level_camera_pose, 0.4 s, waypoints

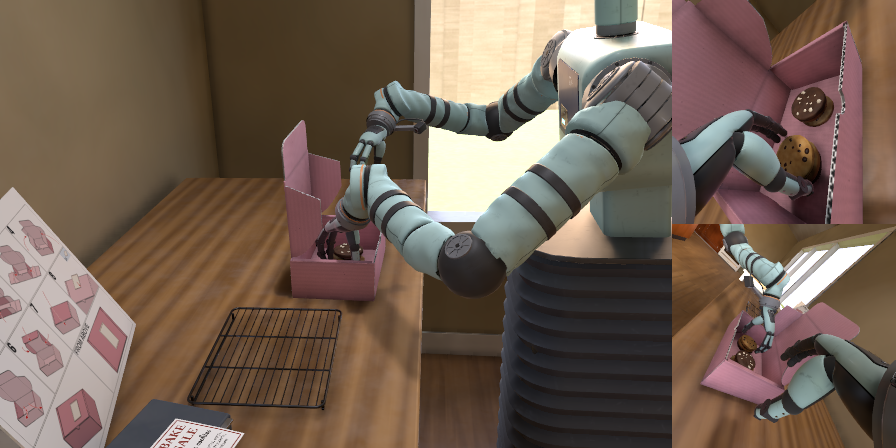R 50 433 1379, -19 93 -32, -47 -37 -80, 66, tips 13 0 105, 18 78 106, 3 79 105. L -8 537 1167, 0 100 0, 64 0 -77, 66, tips 12 0 104, 18 -79 106, 3 -79 105. Base. Camera 1378, -1 37 93, 100 3 0
R513608595481593468453463420066t500500500i500500500m500500500 L498634542500600500564500423066t500500500i500500500m500500500 B500500500

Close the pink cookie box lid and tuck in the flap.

Ri500499500 L503594539493600499546502411066
